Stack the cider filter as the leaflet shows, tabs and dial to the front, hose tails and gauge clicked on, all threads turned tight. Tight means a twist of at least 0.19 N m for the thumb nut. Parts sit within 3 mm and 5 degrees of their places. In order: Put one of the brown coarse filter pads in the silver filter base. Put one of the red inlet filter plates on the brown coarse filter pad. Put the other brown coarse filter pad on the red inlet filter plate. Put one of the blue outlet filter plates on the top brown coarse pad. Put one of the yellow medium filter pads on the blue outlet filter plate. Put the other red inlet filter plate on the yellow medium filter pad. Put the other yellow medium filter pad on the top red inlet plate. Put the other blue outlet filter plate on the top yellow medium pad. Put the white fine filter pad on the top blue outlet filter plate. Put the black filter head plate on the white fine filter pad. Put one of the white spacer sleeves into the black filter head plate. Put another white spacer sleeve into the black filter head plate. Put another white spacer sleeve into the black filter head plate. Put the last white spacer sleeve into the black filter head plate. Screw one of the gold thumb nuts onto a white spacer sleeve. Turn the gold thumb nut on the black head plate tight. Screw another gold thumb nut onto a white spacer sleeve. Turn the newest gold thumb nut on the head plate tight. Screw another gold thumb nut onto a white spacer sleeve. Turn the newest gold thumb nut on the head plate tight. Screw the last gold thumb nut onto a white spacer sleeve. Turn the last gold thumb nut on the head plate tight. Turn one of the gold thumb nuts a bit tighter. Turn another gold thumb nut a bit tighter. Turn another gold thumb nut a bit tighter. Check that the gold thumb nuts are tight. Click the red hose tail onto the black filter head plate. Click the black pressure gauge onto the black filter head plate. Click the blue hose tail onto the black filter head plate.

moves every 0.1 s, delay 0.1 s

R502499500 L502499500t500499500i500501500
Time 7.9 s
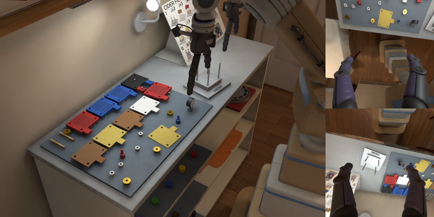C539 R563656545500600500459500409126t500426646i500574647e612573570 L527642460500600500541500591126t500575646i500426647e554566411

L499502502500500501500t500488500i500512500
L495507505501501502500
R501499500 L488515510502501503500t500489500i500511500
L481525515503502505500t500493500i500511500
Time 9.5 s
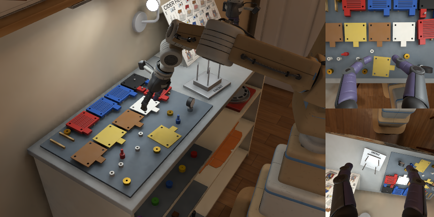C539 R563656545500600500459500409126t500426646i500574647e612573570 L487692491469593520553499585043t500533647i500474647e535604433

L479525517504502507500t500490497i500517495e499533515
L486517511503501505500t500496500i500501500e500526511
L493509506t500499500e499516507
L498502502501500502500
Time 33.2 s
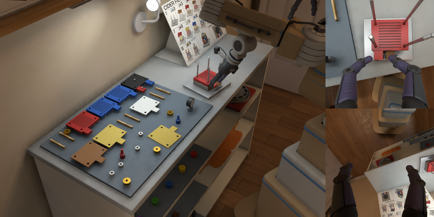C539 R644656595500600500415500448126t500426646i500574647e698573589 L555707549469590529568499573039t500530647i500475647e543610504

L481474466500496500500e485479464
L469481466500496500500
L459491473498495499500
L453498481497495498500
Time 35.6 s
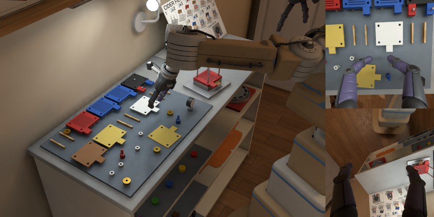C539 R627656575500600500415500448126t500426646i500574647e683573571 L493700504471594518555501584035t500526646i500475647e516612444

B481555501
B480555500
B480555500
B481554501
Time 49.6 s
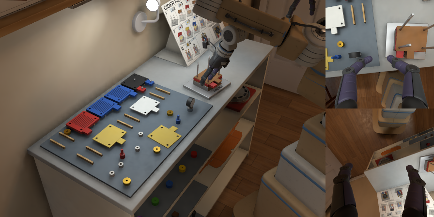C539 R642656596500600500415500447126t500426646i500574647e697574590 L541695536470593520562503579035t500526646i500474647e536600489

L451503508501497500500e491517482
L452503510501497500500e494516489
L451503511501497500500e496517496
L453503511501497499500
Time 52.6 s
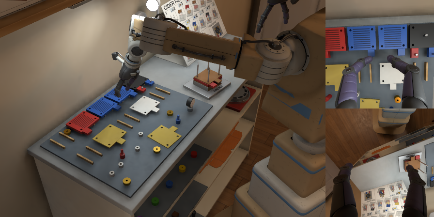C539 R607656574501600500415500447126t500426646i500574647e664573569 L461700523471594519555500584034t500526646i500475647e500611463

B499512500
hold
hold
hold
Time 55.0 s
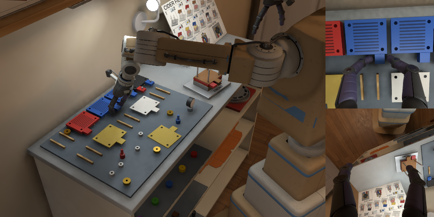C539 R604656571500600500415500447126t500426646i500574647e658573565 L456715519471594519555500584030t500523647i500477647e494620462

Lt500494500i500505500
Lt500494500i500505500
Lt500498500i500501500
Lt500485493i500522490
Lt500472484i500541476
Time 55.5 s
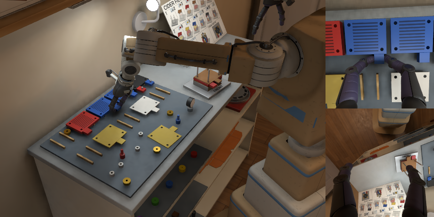C539 R604656571500600500415500447126t500426646i500574647e658573565 L457715519471594519555500584021t500518647i500480647e494620462

Lt500463475i500551461
Lt500465477
Li500551462
Lt500466478
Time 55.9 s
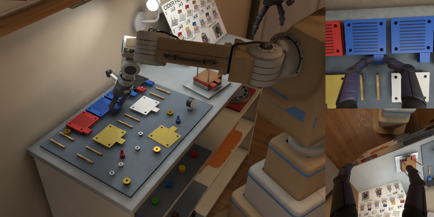C539 R604656571500600500415500447126t500426646i500574647e658573565 L456715519471594519555500584016t500514645i500481646e494620462

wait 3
L501498499
hold
hold
L501498499
hold
hold
L502492499
L502484499
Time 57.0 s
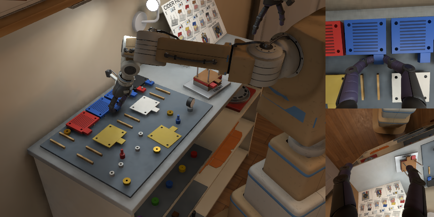C539 R604656571500600500415500447126t500426646i500574647e658573565 L456715519471594519555500584016t500514645i500481646e494620462

L501473499
L503464499
L511458496
L520456492500501500500
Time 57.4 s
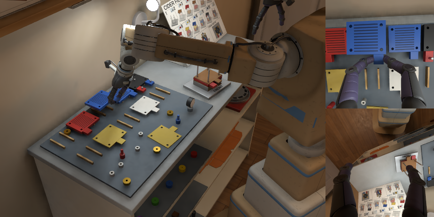C539 R604656571500600500415500447126t500426646i500574647e658573565 L457703518471594519555500583016t500514645i500481646e494615459

L533465485501504502500t500466479i500552461
L545478480502507503500
L551485478502508503500
L553486480502508503500e500493481
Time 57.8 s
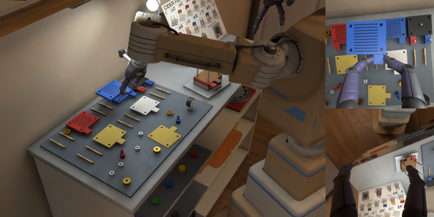C539 R604656571500600500415500447126t500426646i500574647e658573565 L472690512470592524561500579016t500514645i500481646e492608446

L553488488501507502500e502490498
L555490497501505501500e504488517
L553493510500503501500
L551494522
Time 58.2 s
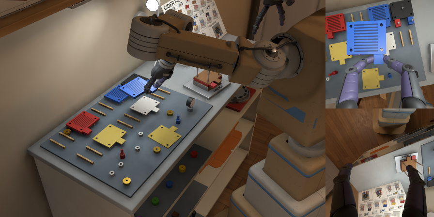C539 R604656571500600500415500447126t500426646i500574647e658574565 L495686509468590529568500573016t500514645i500481646e493604444

L546497527e520479558
L540498526e524481552
L528497519e518491535
L517498511e510497519
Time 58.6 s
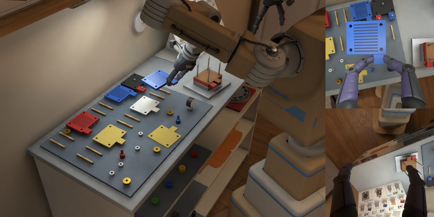C539 R604656571500600500415500447126t500426646i500574647e658573565 L513685520468590529568501573016t500514645i500481646e501595467

L508498505
L503498500
hold
hold
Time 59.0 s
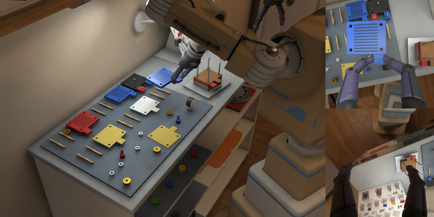C539 R604656571500600500415500447126t500426646i500574647e658573565 L515685522469590529568500573016t500514645i500481646e504594473

hold
B500492500
B501479500
B502465499
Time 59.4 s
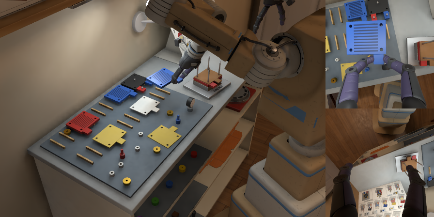C539 R605656572501600500415501447126t500426646i500574647e659573566 L517685523469591529568500573016t500514645i500481646e505594473

B503453499
B503445499
B503442498
B503443498
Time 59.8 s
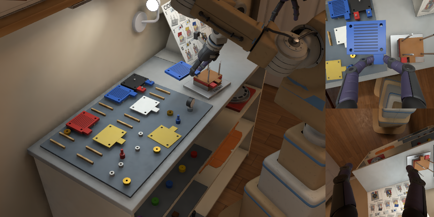C539 R627656587500600500415500448126t500426646i500574647e681573580 L538685538469590529569501573016t500514645i500481646e526594488

B502447499
Lt500467480i500552460 B502457499
B502470499
B501484500
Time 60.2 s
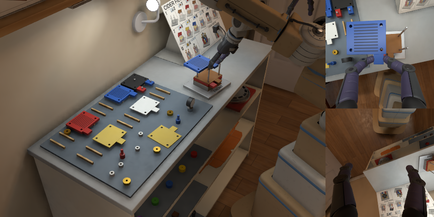C539 R642656597500600500415500448126t500426646i500574647e694573589 L553685548469590529569501572016t500514645i500481646e539594497

hold
hold
hold
L503498501
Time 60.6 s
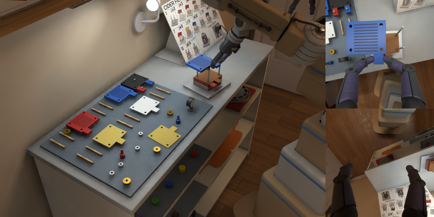C539 R642656597500600500415500448126t500426646i500574647e697573591 L554685549469591529569500573016t500514645i500481646e542594499

hold
hold
hold
L503499502
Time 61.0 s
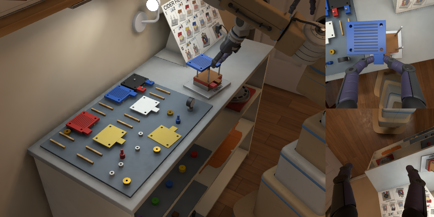C539 R643656598500600500415500448126t500426646i500574647e697573591 L554685549469590529569500572016t500514645i500481646e542594500

L507499506
L512499513499499501500e514495519
L516500519498499501500e523491527
L517500521498499501500e523495527
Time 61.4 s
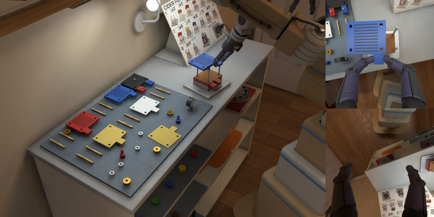C539 R643656598500600500415500448126t500426646i500574647e697573591 L557685553468591528568502573016t500514645i500481646e545593504

L516500519498499501500e520500524
L512501513
L508502508500499500500
L504504503
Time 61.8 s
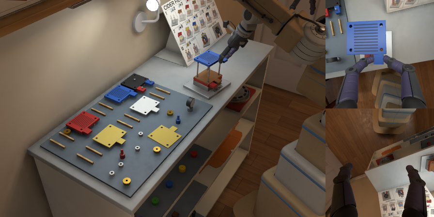C539 R643656598500600500415500448126t500426646i500574647e697573591 L563687561467591525567504574016t500514645i500481646e554592514

L502505500
hold
hold
hold
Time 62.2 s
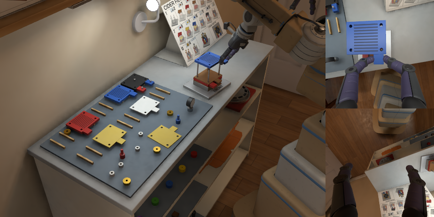C539 R643656598500600500415500448126t500426646i500574647e697573591 L563688562467591525567504574016t500514645i500481646e554594516

L501499499
L501500500
L501502500
L501504499
L501507499i500552459
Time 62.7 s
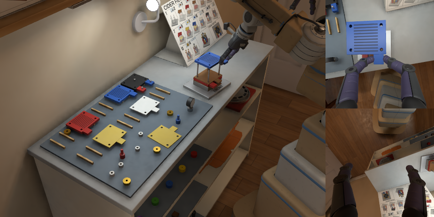C539 R643656598500600500415500448126t500426646i500574647e697573591 L564689562467591525567504574016t500514645i500481646e554594516

L501511499
L501518499
L501524499
L501524499
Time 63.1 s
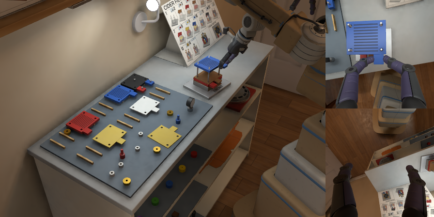C539 R643656598500600500415500448126t500426646i500574647e697573591 L564695562467591525567504574016t500514645i500481646e554599518

L501520499
L501515499
L500509499t500474487i500543472
Lt500491497i500517494
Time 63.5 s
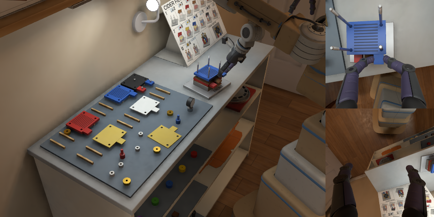C539 R643656598500600500415500448126t500426646i500574647e697573591 L564705562467591525567504574016t500514645i500481646e554606520

L501499499t500501500i500499500
Lt500503499i500497500
L501499499t500504499i500495500
Lt500508500i500494500
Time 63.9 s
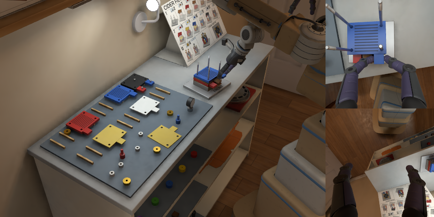C539 R643656598500600500415500448126t500426646i500574647e697573591 L564706562467591525567504574021t500518646i500479646e554607520

Lt500508501i500493501
Lt500505501i500493501
Li500492501
Li500492501
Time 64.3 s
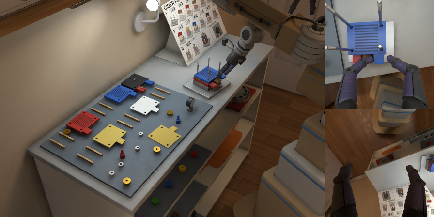C539 R643656598500600500415500448126t500426646i500574647e697573591 L564706562467591525567504574032t500526646i500477646e554607521

Li500492501
Li500494501
hold
L501498499i500497501
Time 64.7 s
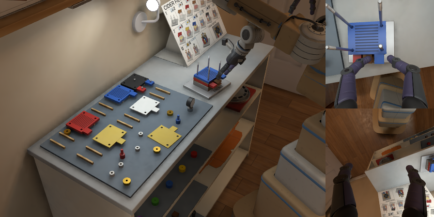C539 R643656598500600500415500448126t500426646i500574647e697573591 L564706562467591525567504574037t500526646i500472646e554607521

L504494497
L507488493500499500500t500497500i500502501
L504482483500493500500i500505500
L497480474500486500500i500506500
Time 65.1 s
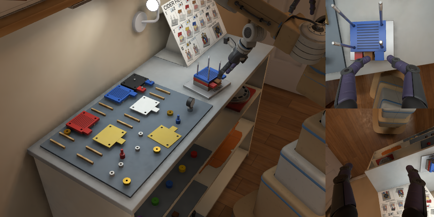C539 R643656598500600500415500448126t500426646i500574647e697573591 L565703560467591524566504575037t500524646i500471647e555605521

L487482466500479500500i500502499e497482491
L478487461499473500500t500493498i500510497e497479489
L474489460499470500500t500499500i500502499e493483486
L474490460500467499500t500495499i500509498
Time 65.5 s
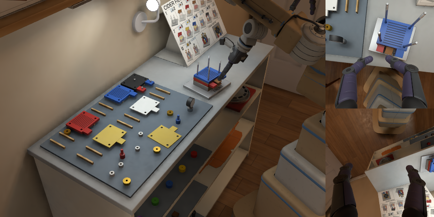C539 R643656598500600500415500448126t500426646i500574647e697573591 L558696545461591512537503593025t500520645i500478646e554597517

L476495467502463494500t500504501i500499501
L478499475504458489500i500498501
L481504483506457485500
L483507487508459484500
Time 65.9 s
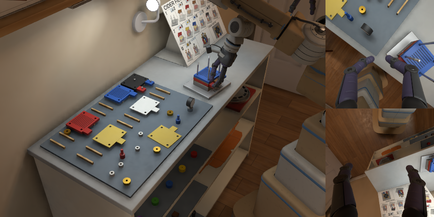C539 R643656598500600500415500448126t500426646i500574647e697573591 L548695532470595496480498598027t500522646i500479646e544596504

L485508489508461484500
L487507491508463485500
L491504493506472489500
L495502496504483493500
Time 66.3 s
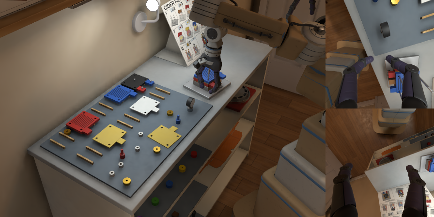C539 R643656598500600500415500448126t500426646i500574647e697573591 L542699527497600498427499569029t500523646i500478646e532604483

L499500499502492497500
hold
hold
hold
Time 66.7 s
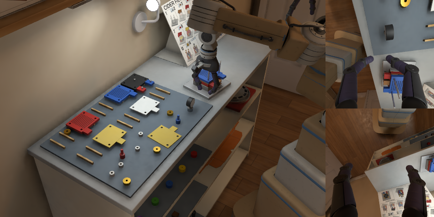C539 R643656598500600500415500448126t500426646i500574647e697573591 L541700527500600500422500563029t500523646i500478646e532605480

hold
B498506500
L501498499 B495516500
B492528500
B489538500
